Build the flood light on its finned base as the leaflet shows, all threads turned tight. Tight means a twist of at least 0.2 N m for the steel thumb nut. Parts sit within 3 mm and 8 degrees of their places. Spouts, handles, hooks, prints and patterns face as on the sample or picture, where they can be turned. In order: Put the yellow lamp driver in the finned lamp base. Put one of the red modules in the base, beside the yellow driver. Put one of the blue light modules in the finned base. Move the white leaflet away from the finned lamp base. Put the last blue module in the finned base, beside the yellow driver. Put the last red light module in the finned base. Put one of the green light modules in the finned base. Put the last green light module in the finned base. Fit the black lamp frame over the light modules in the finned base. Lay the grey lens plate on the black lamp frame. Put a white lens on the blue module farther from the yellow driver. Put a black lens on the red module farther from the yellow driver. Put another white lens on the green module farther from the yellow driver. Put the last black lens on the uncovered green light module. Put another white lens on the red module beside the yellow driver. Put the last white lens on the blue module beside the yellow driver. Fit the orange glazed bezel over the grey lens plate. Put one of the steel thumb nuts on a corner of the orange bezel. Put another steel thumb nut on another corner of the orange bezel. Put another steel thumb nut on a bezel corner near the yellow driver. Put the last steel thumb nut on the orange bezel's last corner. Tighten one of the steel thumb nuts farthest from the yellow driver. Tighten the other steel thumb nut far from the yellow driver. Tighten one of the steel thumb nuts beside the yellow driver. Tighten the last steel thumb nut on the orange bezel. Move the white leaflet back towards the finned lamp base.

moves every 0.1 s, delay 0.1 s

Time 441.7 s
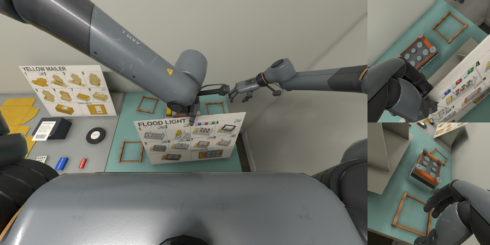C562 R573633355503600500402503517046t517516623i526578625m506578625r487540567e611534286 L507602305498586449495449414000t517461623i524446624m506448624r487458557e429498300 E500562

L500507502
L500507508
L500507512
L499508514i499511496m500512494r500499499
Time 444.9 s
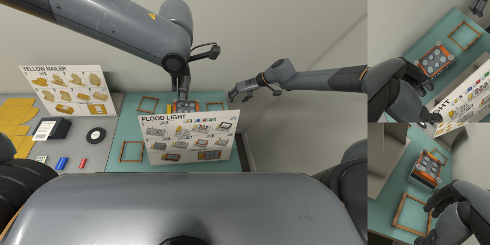C562 R573633355503600500402503517046t517516623i526578625m506578625r487540567e612534285 L498586319498587450496450413040t517482624i526425624m506425625r487460566e419495293 E500562

hold
hold
hold
hold
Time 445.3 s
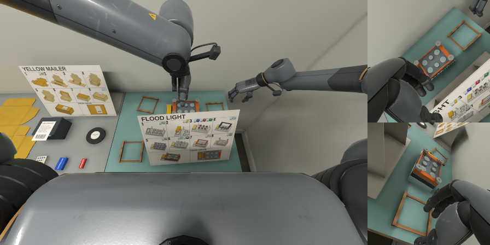C562 R573633355503600500402503517046t517516623i526578625m506578625r487540567e612534285 L498587319497587450496450413040t517482624i526425624m506425625r487460566e418495293 E500562

R500500500
hold
hold
hold
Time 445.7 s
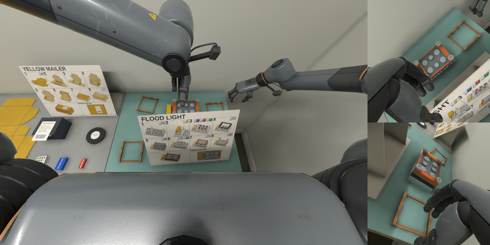C562 R573633355503600500402503517046t517516623i526578625m506578625r487540567e611534285 L498587319497587450496450413040t517482624i526425624m506425625r487460566e418495293 E500562

hold
hold
hold
hold
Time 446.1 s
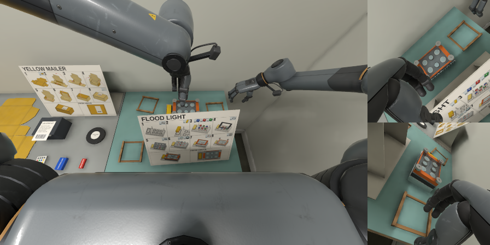C562 R573633355503600500402503517046t517516623i526578625m506578625r487540567e611534285 L498587319497587450496450413040t517482624i526425624m506425625r487460566e418495293 E500562

hold
hold
hold
hold
